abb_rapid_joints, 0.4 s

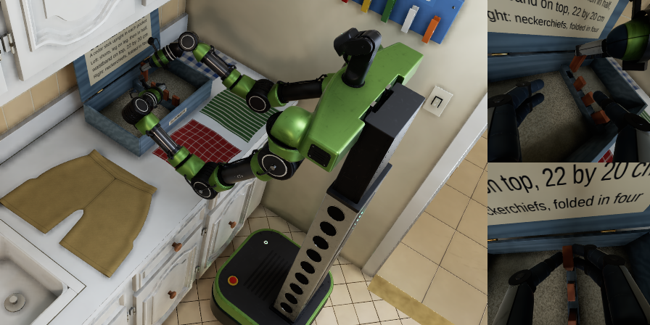R joints -12 47 69 36 -72 86, 836 -5 147, 66 5 -75, 6 -100 -1, 9, tips 0 -14 145, 12 12 146, -12 12 146. L joints 6 29 91 75 -91 64, 727 100 163, 67 -53 -52, -47 -85 26, 74, tips 0 46 146, 12 -45 147, -12 -45 146. Torso joints 566. Base. Camera -259 1169 1539, 28 -58 -77, -79 -59 15
T_ROB_R: MoveAbsJ [-12.4,46.7,68.7,36.3,-72.3,85.9], vmax, fine, tool0;
T_ROB_R: g_MoveTo 8.6;
T_ROB_R: Set_thumb [0.0,-13.9,144.5];
T_ROB_R: Set_index [11.5,12.0,146.3];
T_ROB_R: Set_middle [-11.5,11.6,146.2];
T_ROB_L: MoveAbsJ [6.1,29.5,90.7,74.9,-91.4,63.9], vmax, fine, tool0;
T_ROB_L: g_MoveTo 73.8;
T_ROB_L: Set_thumb [0.0,46.0,145.6];
T_ROB_L: Set_index [11.5,-44.8,146.5];
T_ROB_L: Set_middle [-11.5,-45.0,146.1];
Set_torso [565.9];
Set_base [0.0,0.0,0.0];

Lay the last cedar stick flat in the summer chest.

T_ROB_R: MoveAbsJ [-13.1,45.2,67.9,34.8,-69.5,84.9], vmax, fine, tool0;
T_ROB_R: g_MoveTo 0.0;
T_ROB_R: Set_thumb [0.0,-1.7,139.5];
T_ROB_R: Set_index [11.5,0.2,141.4];
T_ROB_R: Set_middle [-11.5,-1.0,140.5];
T_ROB_L: g_MoveTo 74.4;
T_ROB_L: Set_thumb [0.0,46.3,145.6];
T_ROB_L: Set_index [11.5,-45.2,146.5];
T_ROB_L: Set_middle [-11.5,-45.4,146.1];
